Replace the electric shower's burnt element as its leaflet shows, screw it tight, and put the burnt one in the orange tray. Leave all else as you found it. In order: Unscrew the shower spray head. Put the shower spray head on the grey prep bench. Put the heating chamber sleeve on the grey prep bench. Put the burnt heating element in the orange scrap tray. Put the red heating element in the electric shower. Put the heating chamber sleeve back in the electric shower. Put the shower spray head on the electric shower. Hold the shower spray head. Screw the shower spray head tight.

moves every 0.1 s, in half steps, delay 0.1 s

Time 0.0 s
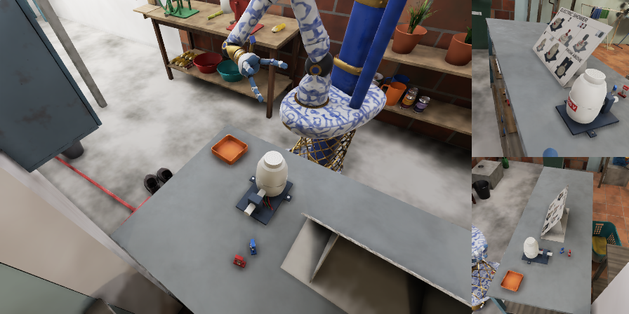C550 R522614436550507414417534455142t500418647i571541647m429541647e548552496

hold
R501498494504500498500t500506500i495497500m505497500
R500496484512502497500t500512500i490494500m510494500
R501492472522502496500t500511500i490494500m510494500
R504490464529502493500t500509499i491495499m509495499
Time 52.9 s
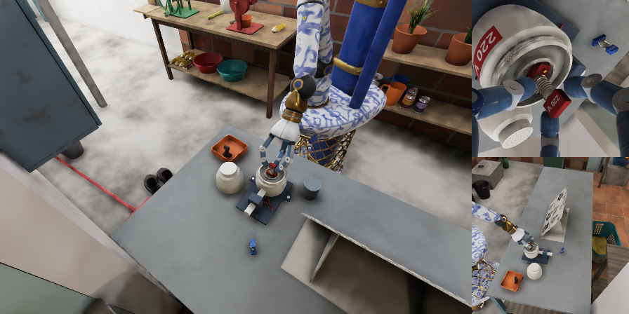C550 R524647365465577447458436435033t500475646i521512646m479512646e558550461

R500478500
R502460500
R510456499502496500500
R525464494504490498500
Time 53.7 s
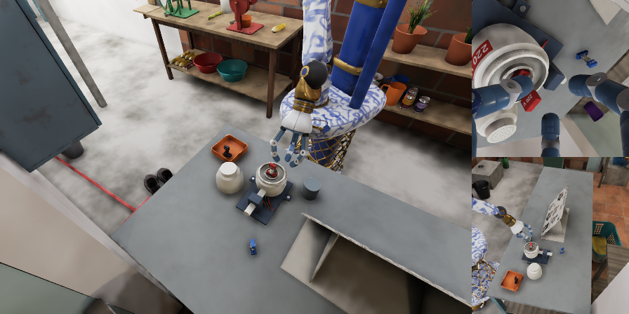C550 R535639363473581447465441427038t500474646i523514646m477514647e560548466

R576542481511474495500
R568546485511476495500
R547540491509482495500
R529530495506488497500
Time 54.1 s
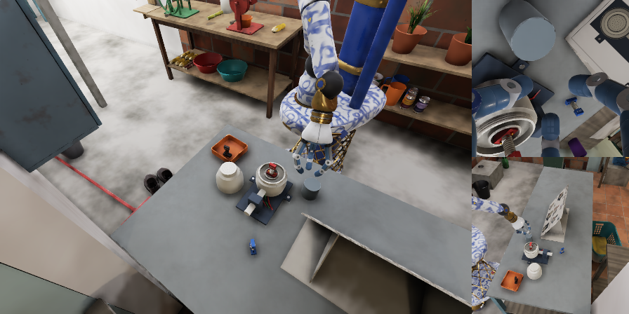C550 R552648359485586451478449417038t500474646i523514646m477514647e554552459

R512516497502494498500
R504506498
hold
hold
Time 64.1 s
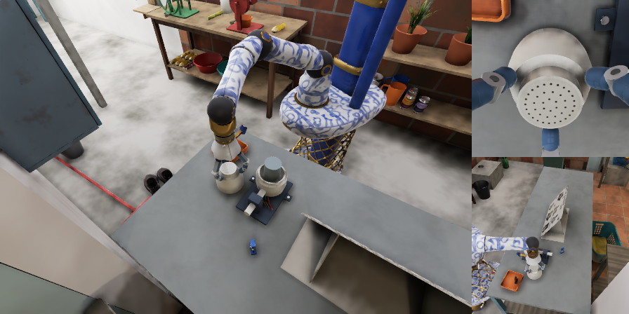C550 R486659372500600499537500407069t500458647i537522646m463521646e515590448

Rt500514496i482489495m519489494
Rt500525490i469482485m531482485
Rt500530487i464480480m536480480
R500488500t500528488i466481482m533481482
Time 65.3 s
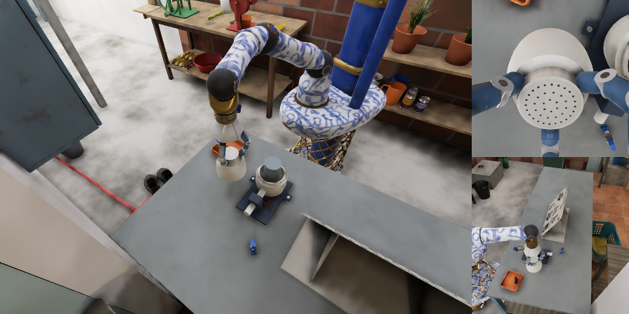C550 R490637371500600499566499425051t500467646i529517646m471517646e520584447

R527442495502464500500
R531446493502464500500e513492487
R535448491500464500500
R537450494500464500500
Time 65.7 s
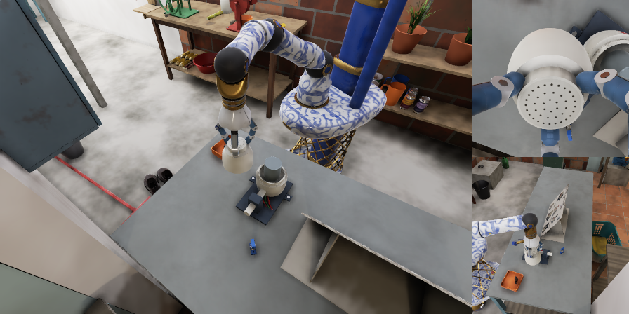C550 R495627370500600499583500444051t500467646i529517646m471517646e523581445

R543454490500464500500
R547460489500464500500
R549466489500466500500
R556478487500464500500
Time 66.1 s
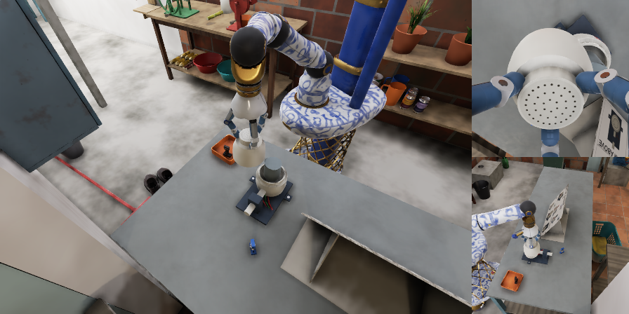C550 R506615368499600499596500472051t500467646i529517646m471517646e527577443

R558490488502464500500
R555506489500464498500
R549524489500466498500
R537530492500472500500
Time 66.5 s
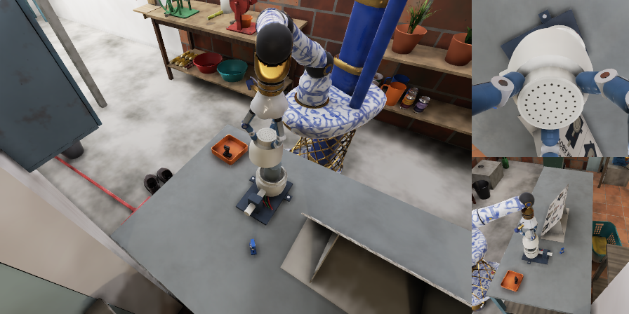C550 R517614365499600499600501496051t500467646i529517646m471517646e530575442

R525526494500478500500
R512516499500488498500e490510503
R502506500500496498500
R500502500
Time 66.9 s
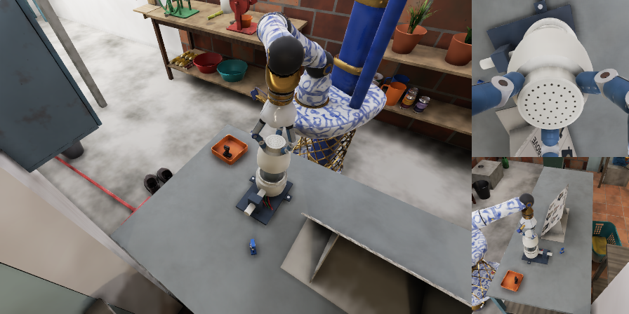C550 R523620364500600500599500514051t500467646i529517646m471517646e529576443

hold
hold
R498518502
R498538502
R498544500500500498500
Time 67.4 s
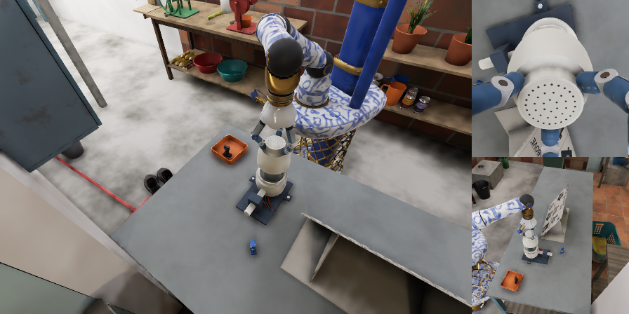C550 R523622364500600500599500514051t500467646i529517646m471517646e528577443

R500542500
R500538500
R500534500
R500526500
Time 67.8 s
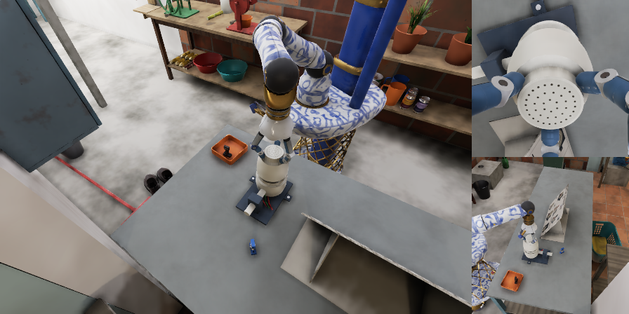C550 R523631364500600500599500514051t500467646i529517646m471517646e525579444

R500518500
R500508502
hold
R500502500
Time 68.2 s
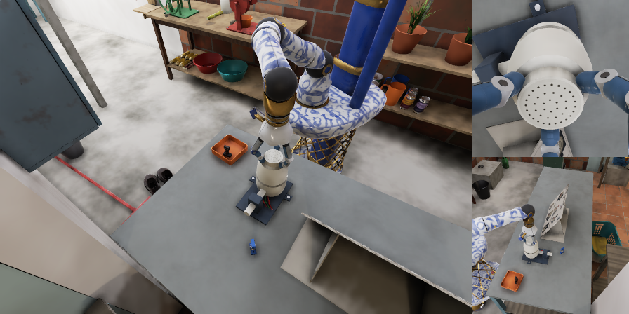C550 R523636364500600500599500514051t500467646i529517646m471517646e524580445

hold
R500502500500504500500
R500502500500528500500
R500502500500556500500e504494500
R500502502500580500500
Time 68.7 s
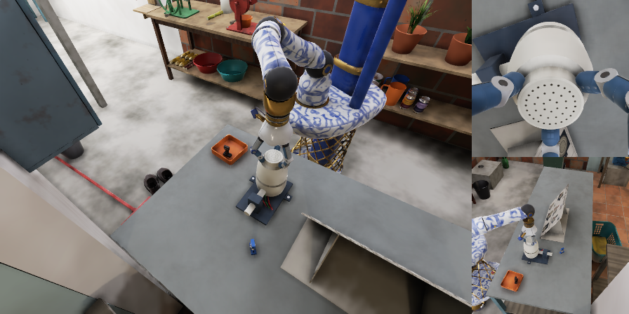C550 R523636364500600500600500505051t500467645i529517646m471517645e525579445

R500502502500594500500
R500502502500600500500
R500502500500602498500e516486502
R502502502500604498500
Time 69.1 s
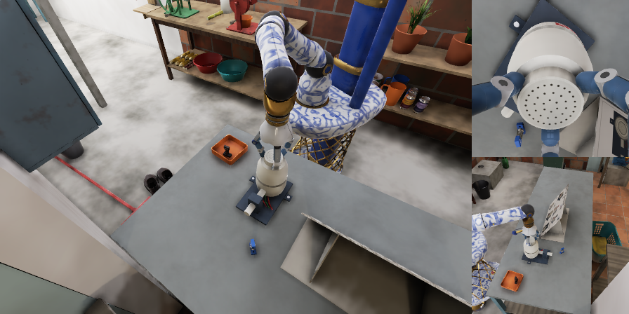C550 R523636364500600499587499450051t500467646i529517645m471517646e528575445

R502502502500604500500
R502502500500602500500e518482498
R502502500500602500500
R502502500500600500500
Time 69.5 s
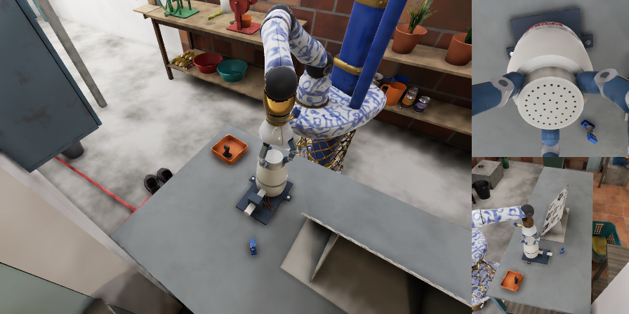C550 R523636364500600498526498403051t500467645i529517645m471517646e532572445

R502502500500602498500
R502502500500602498500e517488496
R502502500500600500500
R502502500500600500500
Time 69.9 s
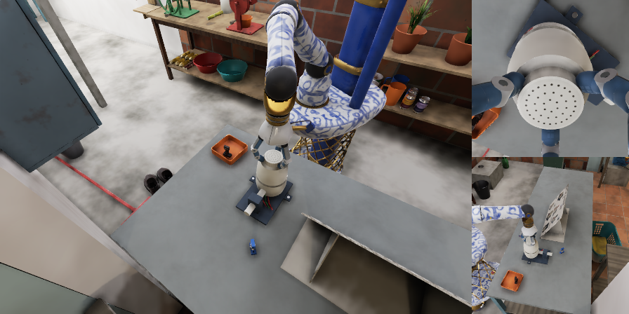C550 R523636364500600498442498418051t500467645i529517645m471517646e536568444

R502502500500602500500
R502502498500602500500t500522492m528482486e517492494
R502502498500602500500
R502502498500600500500
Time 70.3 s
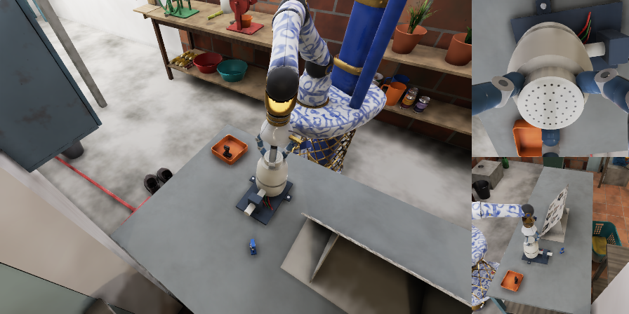C550 R523636364499600499402499482051t500467645i529517645m471517646e541566443

R502502498500602500500
R502502498500602500500
R500502498500602500500
R500502498500602500500e513498495
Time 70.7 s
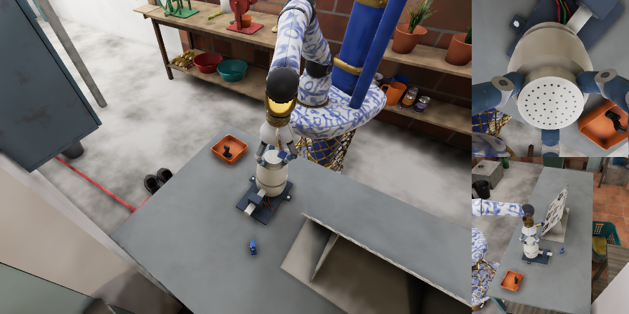C550 R523636363499600500418499557051t500467645i529517645m471517646e546564441

R500502498500598500500
R500502498500586500500
R500502498500568502500
R500502498500538500500
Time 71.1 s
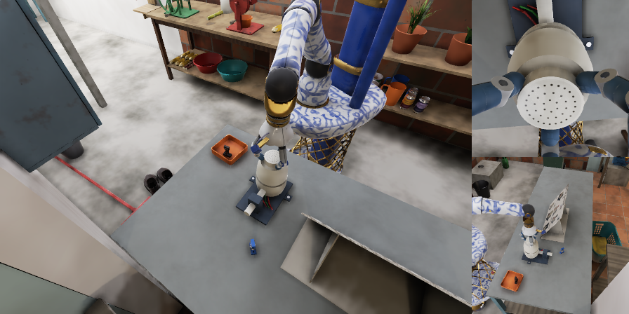C550 R523636363499600500476500597051t500467646i529517645m471517646e549563440

R500502498500512500500
hold
hold
R500500500500496500500t500511497i484491495m515490495
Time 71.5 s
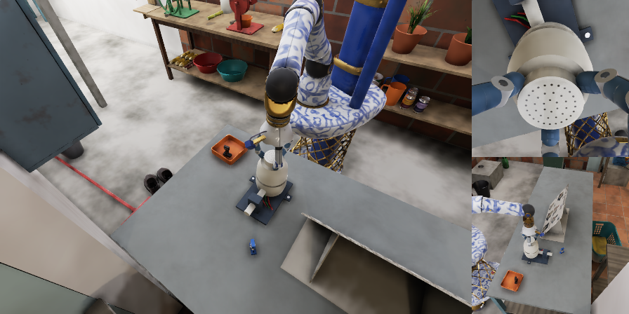C550 R523636363499600500493500600051t500467646i529517645m471517646e550563439

R500500500498494500500t500501500i499500500m501500500
R500500500498492500500t500499500i501500500m500501500
R500500500500486500500t500499500i501500500m499501500
R500500500500466500500t500499500i502500500m499501500
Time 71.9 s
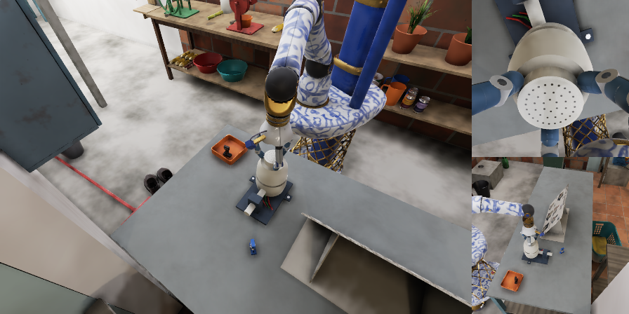C550 R523636363499600499489501599055t500465646i530518646m469517646e550563440

R502498500500444500500t500498500i502500500m499501500
R502498500500422500500m499501500
R500498500500404500500e477508508
R500500500500400498500i501500500
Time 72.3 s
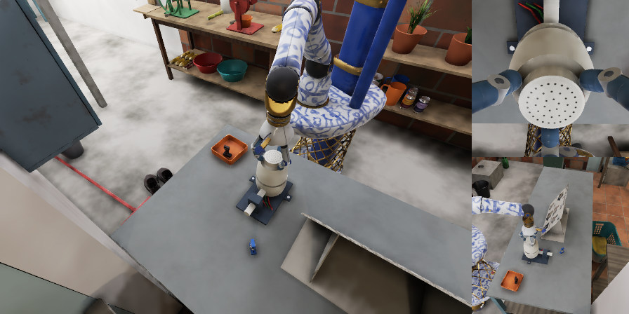C550 R523636363499600499450500587058t500463646i532519646m468518646e548563440

R498500500500400498500t500499500i501501500m499501500
R500500500500400500500i501501500
R500500502500400500500t500498500m499501500
R500500502500398500500i501501500
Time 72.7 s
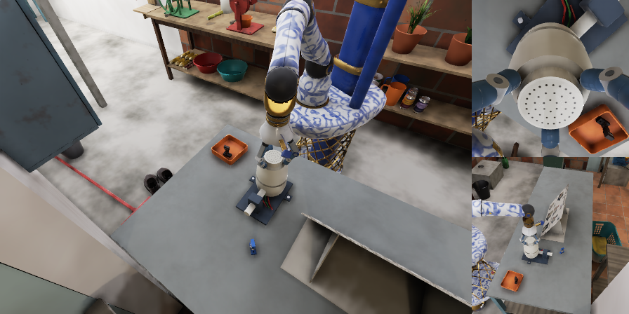C550 R523636363500600499404500528060t500462646i533519646m467519646e544565442

R500500500500398500500e475512508
R500500500500398500500m499500500
R500500500500400500500
R502500500500400500500
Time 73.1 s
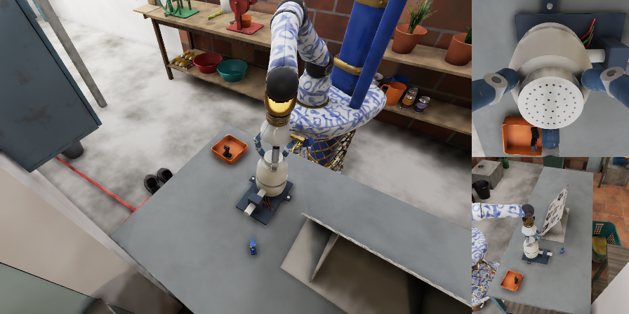C550 R523636364499600499412499452063t500460646i534520646m466520646e539567443

R500500500500398500500
R498500500500398500500e476518502
R500498500502398500500
R500500500502398500500
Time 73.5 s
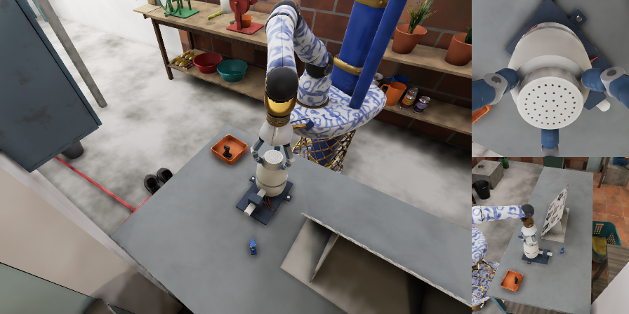C550 R523636363499600499471499404063t500460646i534520646m466519646e535570445

R500500500500400500500
R500500500500400500500e476518504
R500500500500400500500
R500500500500398500500
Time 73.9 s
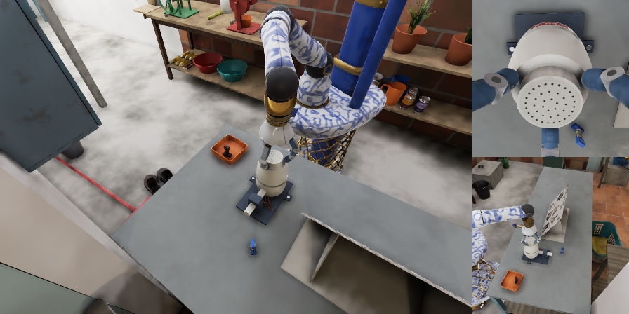C550 R523636364499600499547499412063t500460646i534520646m466519646e530573445

R502500500500400500500
R502500500500400500500e480522500
R500500500500398500500
R500500500500398500500
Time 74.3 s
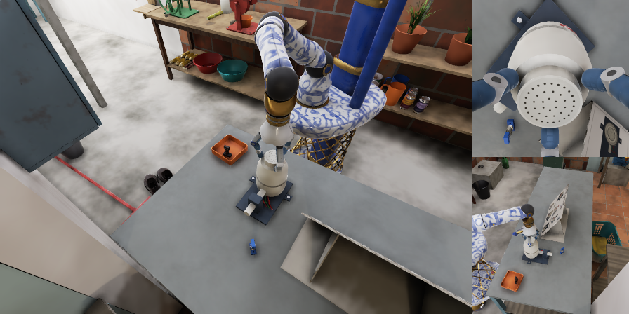C550 R523636364500600499595500470063t500460646i534520646m466519646e526577445

R500500502500400500500
R500500502500400500500e482524496
R500500500500402500500
R500500500500414502500
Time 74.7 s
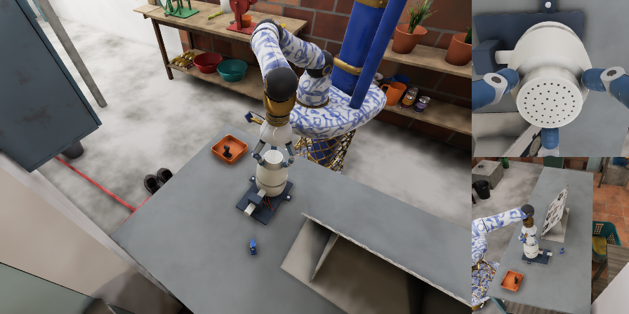C550 R523636364500600499589500546063t500460646i534520646m466519646e522582445

R500500500500432502500
R500500500500462500500
hold
hold
